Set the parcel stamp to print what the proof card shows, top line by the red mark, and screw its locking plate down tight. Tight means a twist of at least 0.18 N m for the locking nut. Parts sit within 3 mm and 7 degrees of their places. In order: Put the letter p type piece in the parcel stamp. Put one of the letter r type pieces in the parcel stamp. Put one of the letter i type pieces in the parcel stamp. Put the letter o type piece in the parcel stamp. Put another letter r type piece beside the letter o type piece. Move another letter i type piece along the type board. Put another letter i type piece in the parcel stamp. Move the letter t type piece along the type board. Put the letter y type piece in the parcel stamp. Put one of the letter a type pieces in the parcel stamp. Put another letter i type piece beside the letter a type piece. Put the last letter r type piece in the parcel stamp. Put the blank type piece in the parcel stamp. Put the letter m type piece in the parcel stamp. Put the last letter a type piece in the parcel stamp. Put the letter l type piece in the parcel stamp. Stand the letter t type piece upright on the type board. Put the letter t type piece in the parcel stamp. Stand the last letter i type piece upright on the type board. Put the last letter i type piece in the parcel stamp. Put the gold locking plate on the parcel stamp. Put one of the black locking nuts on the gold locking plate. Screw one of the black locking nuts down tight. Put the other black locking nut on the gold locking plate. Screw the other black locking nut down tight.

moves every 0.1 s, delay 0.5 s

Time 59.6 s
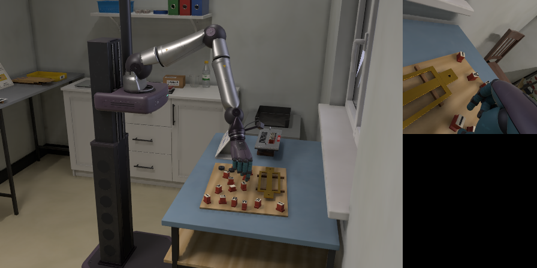C520 R543676608500600501522501402020t515522624i516571625m507543574r490540566l479539559e514554683

hold
R500499500
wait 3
R499510500t500503500i499497500
R499518499t501510499i501492499r500500499
R499518499t500502500i499498500r500499500
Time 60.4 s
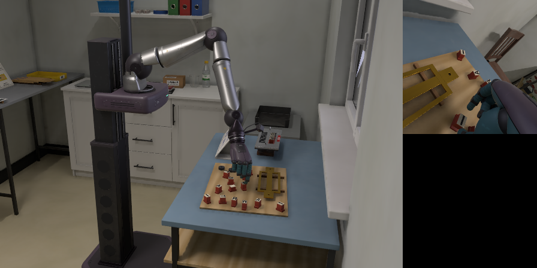C520 R543677607500600500522500402020t515522624i516571625m507543574r490540566l479539559e514555684

Rt501512497i501489497m500500499r500500499l500500499
Rt500498501i500503501m500500501r500500501l500499500
R499500500t500497501i500503501
Rt499494502r500500501l500500501
hold
Rt500505500i500496500
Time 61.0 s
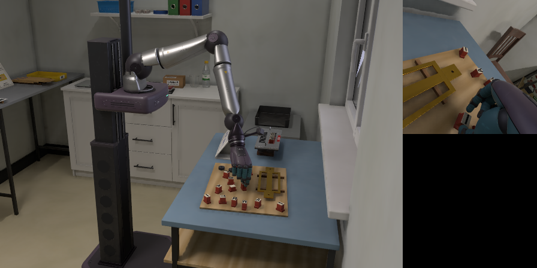C520 R543681607500600500522500402012t515528624i515567625m507543574r490540566l479539559e516560684

hold
hold
Ri500496500
Rt500505499i500496499m500500499r500500499l501500499
Rt501510497i501491497m500500497r500500497l501500497
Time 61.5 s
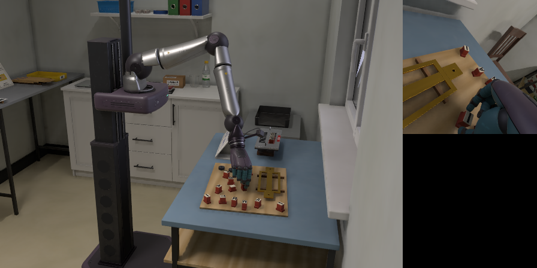C520 R543682607500600500522500402015t515525625i515568625m507543575r490540566l478539560e516560684

Rt501515495i502488496
Rm500500497r500500497l501500497
R499494500i502488496m500500497r500500497l501500497
R499485500m500500497
R501470505500498500500m500500497r500500497l500500498
R505453515500495500500m500500497r500500497l500500498
R511447531500491500500
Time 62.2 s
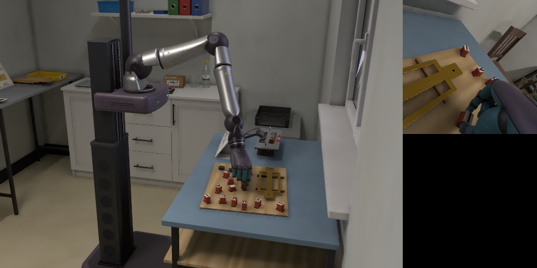C520 R543682607500600500522500402005t515533624i516563625m507543572r490540564l479539557e516560684

R518451549500487500500m500500497r500501497l500501498
R523464564500483500500
R527476572500481500500m500500497
R528486575500480500500
R528493576500479500500m500501498r500501499l500501499
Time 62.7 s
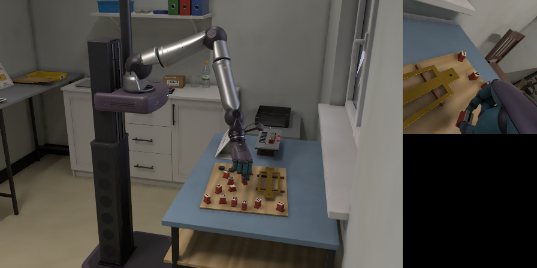C520 R544671610500600500525500403005t515533624i516563625m507543567r490540560l479539554e511547687

R528497577500479500500
R528499577501479500500
R529499577501479500500t502512496m500501500r499501499
R529499577501479500500
R529499577500479500500
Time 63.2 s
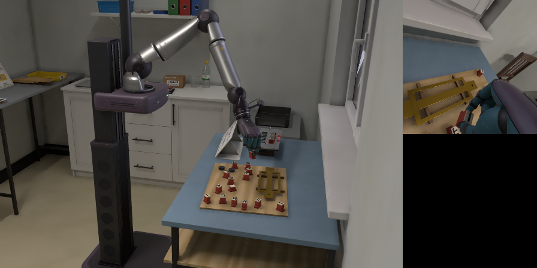C520 R554658634500600500546500411005t515533624i516563625m507543564r490541557l479540552e505538702

R529499577500479500500
R529500577500479500500e496502514
R528500577500479500500
R528499576501479499500
R528499576501479499500
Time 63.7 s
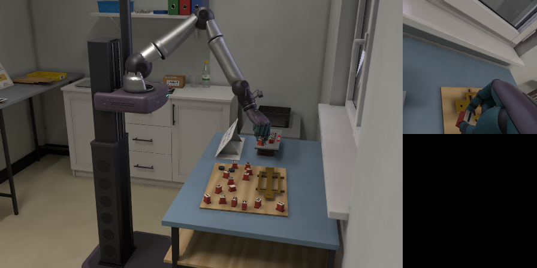C520 R568658671500600500573500432006t515533624i516563625m507545563r490542556l478541551e500537720

R526502571501481500500
R523506562500483500500
R517510544500488500500
R509513525500493499500
R503511511501497499500
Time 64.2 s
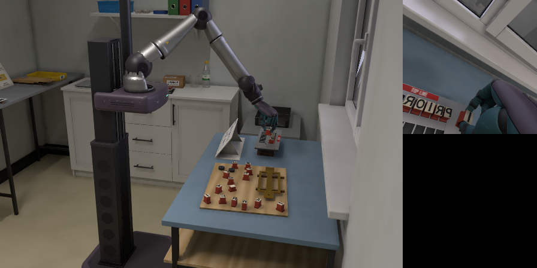C520 R581658704500600500591500458006t516533624i516563625m507545563r490542556l478541551e499538725

hold
R499502500
R499500499
hold
hold
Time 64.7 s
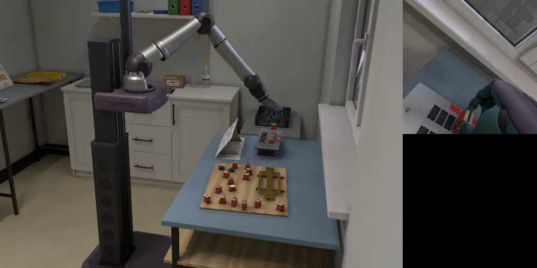C520 R589662725500600499597500476006t516533624i516563625m507545563r490542556l478541551e502545727

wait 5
R498502497
R498506496501501501500
R498511497
R499513498
R499513499
R499512499
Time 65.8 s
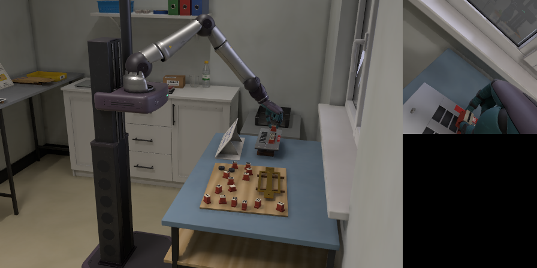C520 R589663726500600500597500477006t516533624i516563625m507545563r490542556l478541551e502545727

R499510500
R499509499
R499508499
R498509499
R498509499
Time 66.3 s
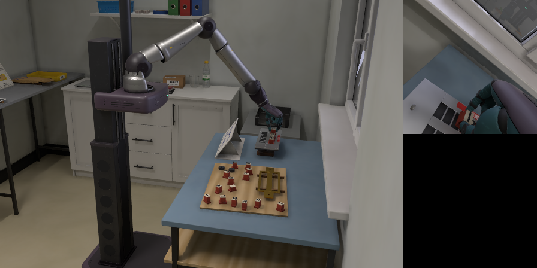C520 R589668725499600501597501476006t516533624i516563625m507545563r490542556l478541551e504549728

hold
hold
hold
R498487498
R498474498
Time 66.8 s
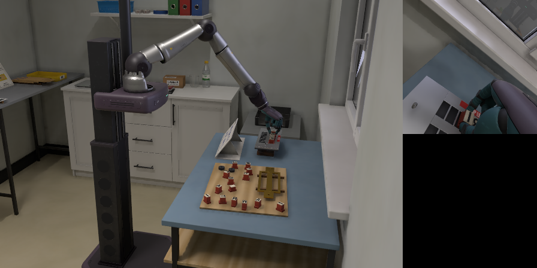C520 R589671725499600501597501476006t516532624i516562624m507545563r490542556l478541551e505551729

R499470499
R498476500499499499500
R499487501
R499494502
hold
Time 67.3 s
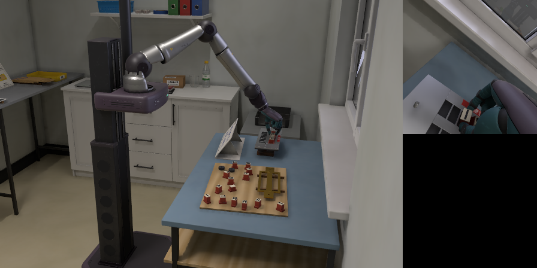C520 R589670725499600501597501476006t516532624i516562624m507545563r490542556l478541551e504549728

hold
hold
R499491497500499500500
R500483493500497500500
R505480475500490500500
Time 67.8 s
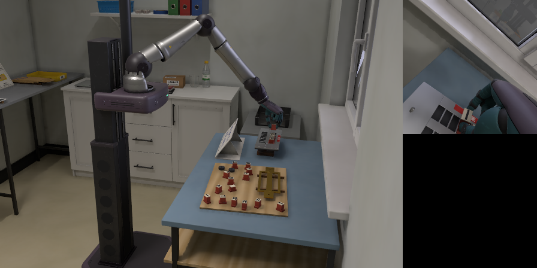C520 R589663726500600500597500477006t516532624i516562624m507545563r490542556l478541551e502545727

R510484456500483500500
R512491441500479500500
R511495437501479500500
R507497442503481500500
R503497446506484500500e496522375
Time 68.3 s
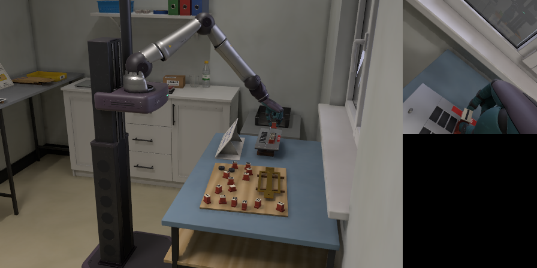C520 R589660725500600500598500479006t516532624i516562624m507545563r490542556l478541551e502543726

R498497446508487500500e484534373
R493497442510489500500e472546375
R483496436512492501500
R474496431514496501500
R463497431515501501500
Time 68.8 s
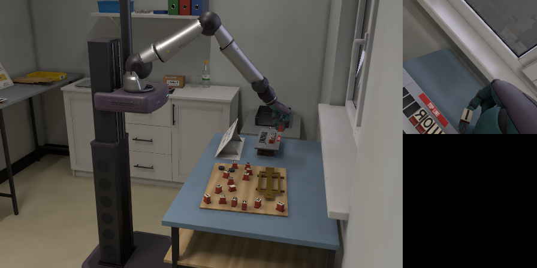C520 R594658700498600501600501509006t516532624i516562624m507545563r490542556l478541551e507542679

R454498434515505501500
R446500440514509502500
R442501444512512501500e430514454
R438503448511515501500
R437504451511516501500
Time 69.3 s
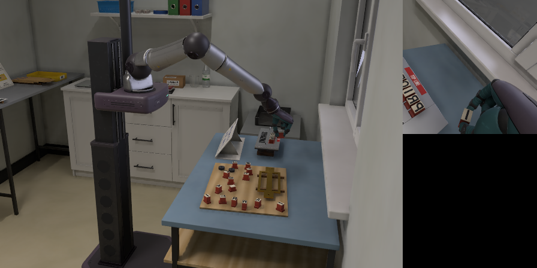C520 R586657674496598518598500518006t516532624i516562624m507545563r490542556l478541551e490559633

R437508455511517500500
R440512460510517500500
R447518466508515500500
R455524472506513500500
R468530481504509500500
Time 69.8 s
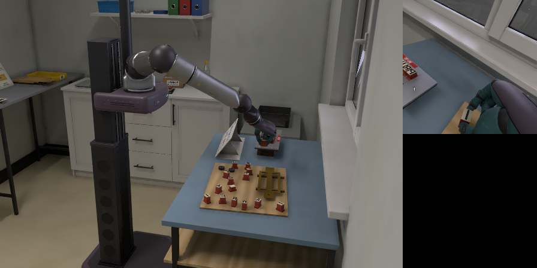C520 R562657650500594535600499501006t516532624i516562624m507545563r490542556l478541551e460564613

R480533488503506499500
R490531495
R496527498500501500500
R499519500
R499512501
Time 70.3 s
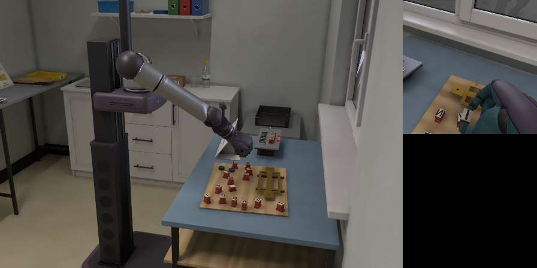C520 R542664636509589545598500480006t516532624i516562624m507545563r490542556l478541551e439569608

R499506501
hold
hold
hold
hold
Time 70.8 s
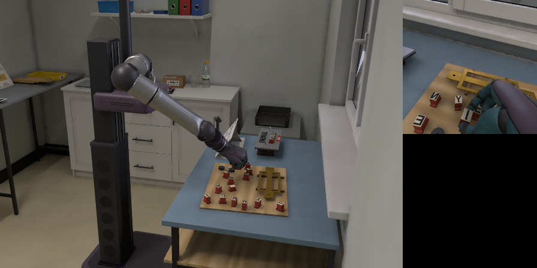C520 R539676634511588546597500477006t516532624i516562624m507545563r490542556l478541551e435580606

hold
R499499502
R499499503
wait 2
R500499501
hold
Rt500514496i501489497r500501500
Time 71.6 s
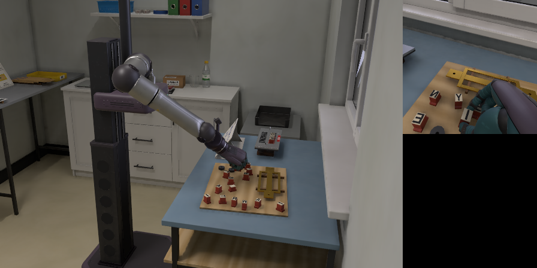C520 R539677634511588546597500477006t516532624i516562624m507545563r490542556l478541551e435580606

Rt500510497i501492498
Rt500503499i500497499
Rt501498500i501500500r500499500
Rt501496500i501502500
Rt500495500i500505500
Rt500491500i499508500m500499505r500498503l500500503
Ri499506500m500500506r500499506l500499503
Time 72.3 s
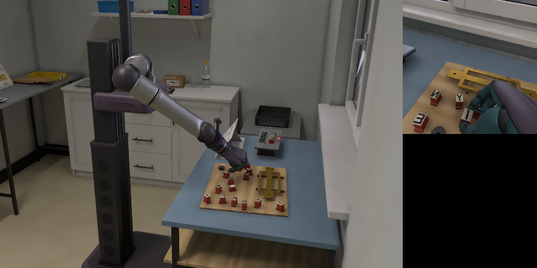C520 R539677635511588546597500477006t515533624i516563625m507545563r490543556l478541551e435580606

R499499501m499500506l501498506
Rt499498500m499500506r500500503l500499503
Rr500500502l500500503
Rm500500502r500500502l500500502
R499498501m500500502r500500502
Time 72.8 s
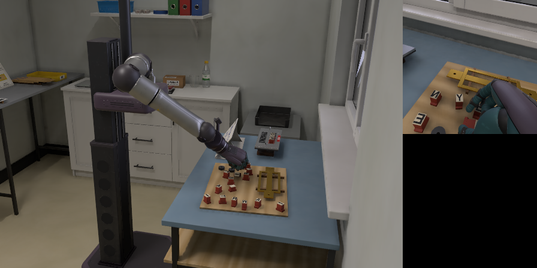C520 R539677635511588546597500477017t516525624i516570625m507544566r490541558l478541552e435580606

R499496501r500500502
R499490501r500500502l501500501
R499483501
R499473501m500500501
R499468501l500500501
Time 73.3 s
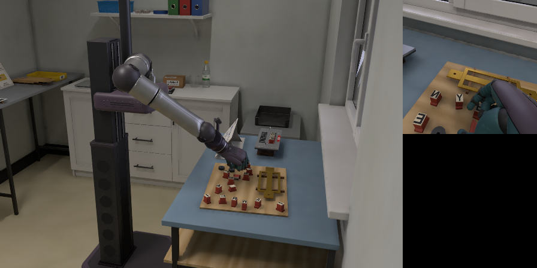C520 R539677635511588546597500477022t515521624i516572625m506544572r490540563l478540557e435580606

R499475501
R499486501
hold
hold
hold
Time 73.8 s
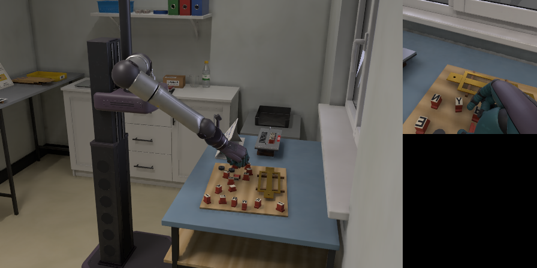C520 R539670635511588545597500477021t515521624i516572625m506544574r490540566l479540559e434573607

R500493502498500500500i499501500
R500489503494500501500t501506500i500496500m500500499r500500499l500500499
R500496506487500503500t500500501i499501500m500499500r500500501l500499500
R500508508480500505500t501508499i501492499m500500499r500500499l501500499
R501518509476500506500t500498500i500501500m500500501r500500501l501500500
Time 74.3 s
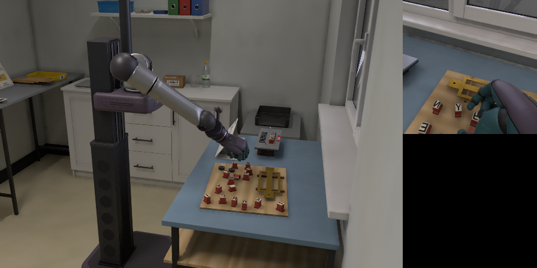C520 R539666635511588545597500477021t515521624i516572625m506544574r490540566l478539560e434571607

R501521506475500506500
R501520503477500505500
R501518500480500504500
R500514500485500503500
R500512500490500502500
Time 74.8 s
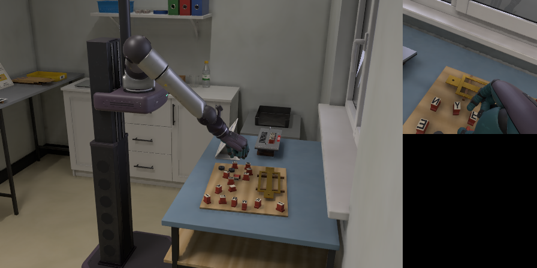C520 R539668636506596528597501477014t516526624i516568625m506543574r490540566l479539559e454549617

R499508500
hold
R499501500499500500500
hold
hold
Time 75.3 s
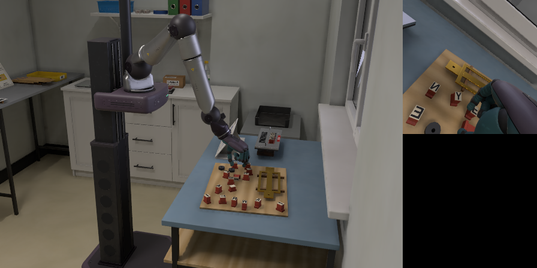C520 R539675636501600503597500477020t515523624i515571625m506544575r490540566l479539559e482539638

R499491500
R499480499
R502464493500502500500
R507456484500504500500
R516463465500509500500
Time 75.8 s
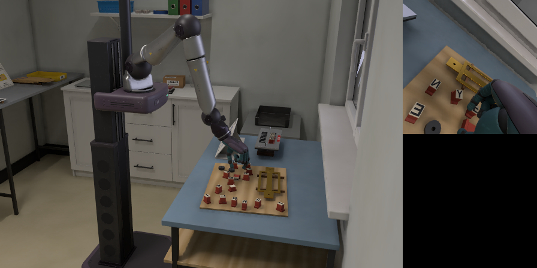C520 R539676636500600500597500477020t515523624i515571625m506544575r490540566l479539559e487540642

R524478448500513500500
R530491435500516500500
R533498431500517500500
R533499430500517500500
R532499430499517500500
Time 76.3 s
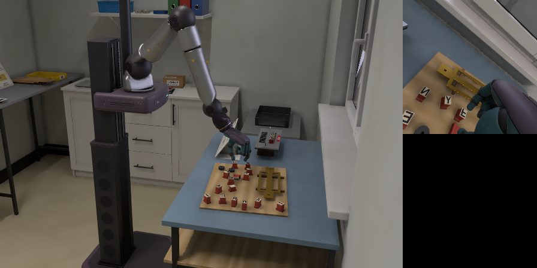C520 R541665633500600500597500474020t515523624i515571625m506544575r490540566l479539559e482533644

R532500430499517499500
R533503431499517499500
R532510432499517499500
R531518437499516500500
R525527450499513500500
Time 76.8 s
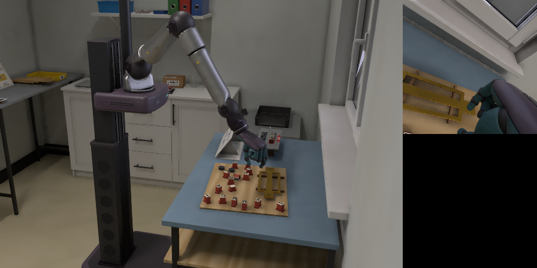C520 R555662602499600501587501451020t515523624i515571625m506544575r490540566l479539559e483540638

R518533464499509500500
R510530480499505499500
R504523491499503499500
R501513498
hold
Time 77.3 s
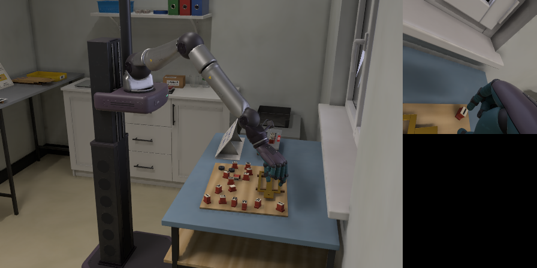C520 R569667574499600501573501431020t515523624i515571625m506544575r490540566l479539559e492561634

hold
hold
hold
R499510501t500503500i500498500m500500499
R499518500t501517496i501485496m500500497r500500498l500500499
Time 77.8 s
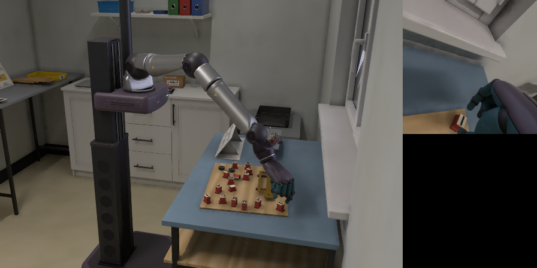C520 R572676569500600501569500428020t515523624i515571625m506544575r490540566l479539559e495573633

R499518500t500506499i500495499m500500499r500500499l500499500
Rt501518495i502483495m500500498r500500498l500500498
Rt500498501i500502501m500500501r500500501l500500501
Rt500503500i500496500m500500498r500500498l500501499
Rt501506499i501494499m500500497r500500497l501500497
R499500501t500504499i500496499l501500497
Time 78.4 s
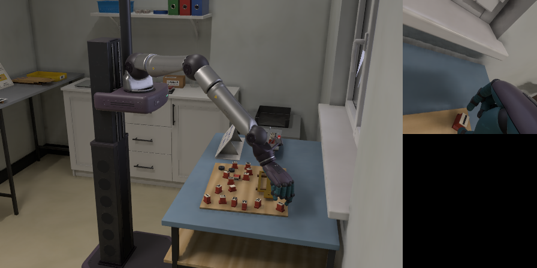C520 R572680568500600500569500428008t516531623i516564623m506544573r490540565l479539559e496578633

Ri500496500m500500497r500500497l501501498
Ri500497500m500500497r500500497l500500498
Rt500508498i501492498m500500497l500500498
R499498501t501510498i502490497m500500497r500500497l500500498
R499490501t501511498i502489497m500500497l500501498
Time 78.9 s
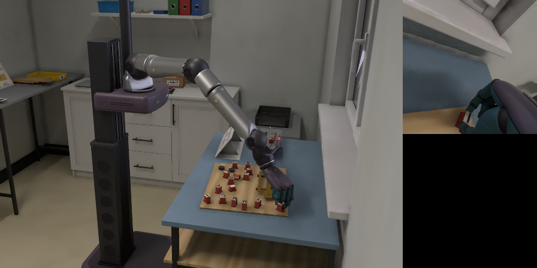C520 R572682568500600500569500428007t516532623i516563624m506543570r490540562l479539556e496578633

R499478503r500501498l500501498
R501459511500499500500t501511497i501488497m500501498
R502446525500498500500t501512496r500501499l500501499
R505446545500496500500i501487496m500501499r500501499l500501499
R506456564500494500500
R507471576500492501500
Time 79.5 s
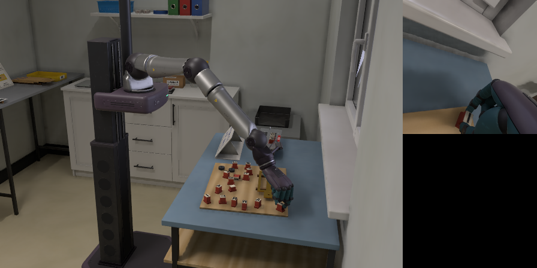C520 R571681568500600500569500428006t515532624i516563625m506544565r490540558l479540553e496576633

R508481582500491500500i502487496r499501499
R508490583500491500500
R508495584500491500500
R508498584501491501500
R508499584501491501500
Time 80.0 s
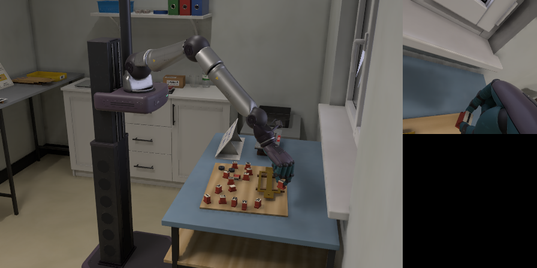C520 R573663581500600500572500431006t515533624i515563625m507545563r490541557l478542551e496556641

R508499584500491501500
R508499584500491500500
R508499584500491500500
R508499584500491500500
R508499584500491500500
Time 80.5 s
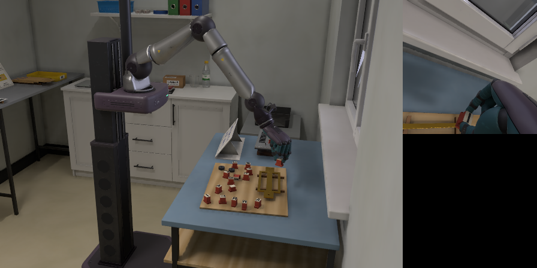C520 R577658620500600500581500442006t515533623i515563625m507545563r490542556l478542551e503540667

R508500584500491500500
R508499583500491500500
R508500583500491500500
R508499583500491500500
R508499583501491500500
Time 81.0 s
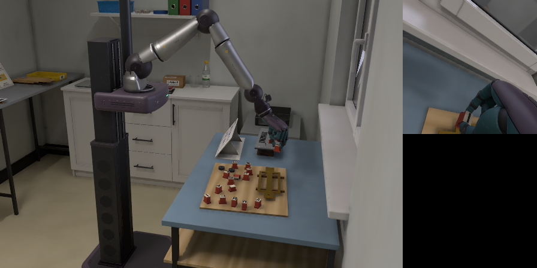C520 R581658656500600500588500453006t515533623i515563625m507545563r490542556l478542551e506537693

R508499583501491500500
R508500580500492500500
R506505572500493500500
R505509560500494500500
R503512539
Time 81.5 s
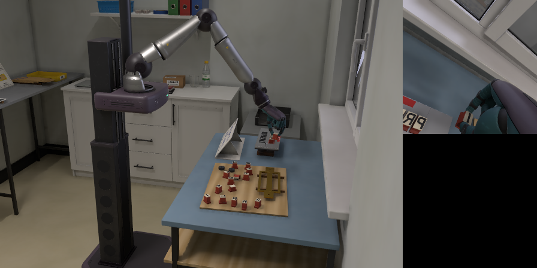C520 R585658688500600500593500464006t515533623i515563625m507545563r490542556l478542551e504539713

R501512520500497499500
R500509506
hold
R499501499501500500500
hold
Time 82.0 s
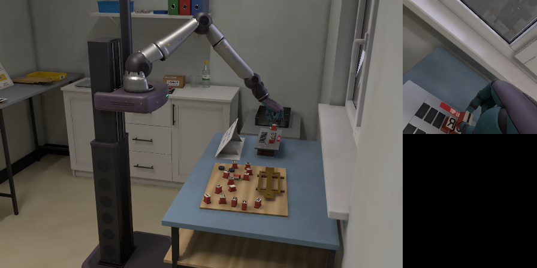C520 R589660723500600500597500476006t515533623i515563625m507545563r490542556l478542551e499546734

hold
hold
R499505500t500511497r500501499
R499511499
R498515499
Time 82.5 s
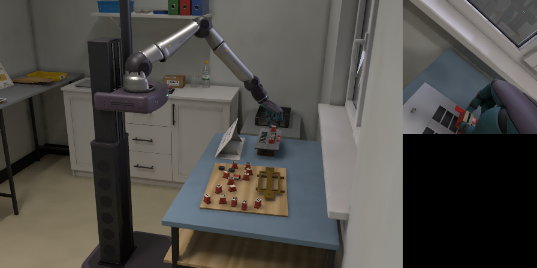C520 R589663726500600500597500477006t515533623i515563625m507545563r490542556l478542551e500548735

R499514499
R498511499
R499508500
R499508499
R499507499
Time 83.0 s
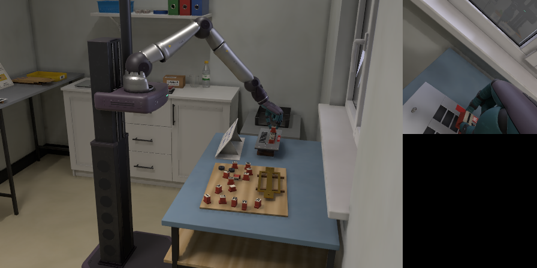C520 R589665726500600500597500477006t515532624i515562625m507545563r490543556l478542551e501549735

R499505499
hold
Rt502512497
hold
hold
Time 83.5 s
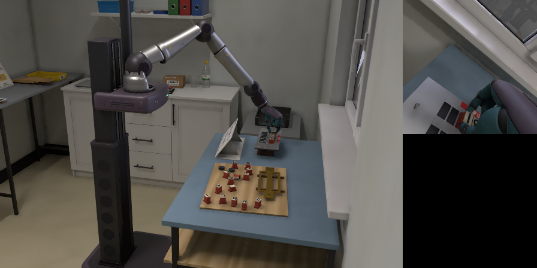C520 R589670726500600500597500477006t514532624i515562625m507545563r490543556l478542551e502553736

Rt501506498i501494498
R498500499t499500500i500501500
Rt500498500i500502500
R498498499t500496500i500504500
R499492499t500492500i500507500m500500502r500499502l500499501
R499485497i500508500m500499505r501497503l500499503
R499476486i500505500m500500506r500498506
R500472471500499500500m500500506r500499504l501498506
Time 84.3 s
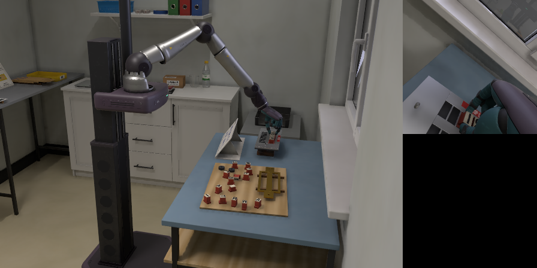C520 R589671726500600500597500477009t514530624i515563625m507545563r490543556l478542551e502554736

R501477449500498500500t501499500m500500506l500500503
R501487431500496500500m500499505r500500502l500500503
R499495420500496500500r500500502l500500502
R498498416500495500500r500500502
R495498416500495500500r500500502
